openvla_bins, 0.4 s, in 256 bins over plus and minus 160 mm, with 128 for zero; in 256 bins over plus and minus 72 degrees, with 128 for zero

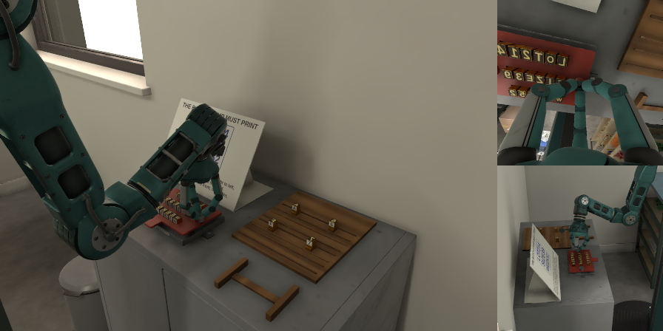R -113 105 865, 1 90 44, 49 38 -79, 10, tips 0 -15 152, 11 6 151, -11 7 151. Base. Camera 1426, 0 -90 -43

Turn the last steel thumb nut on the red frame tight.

128 126 127 129 194 160 27 128 128 128 129 129 128 127 128 129 128 128 128
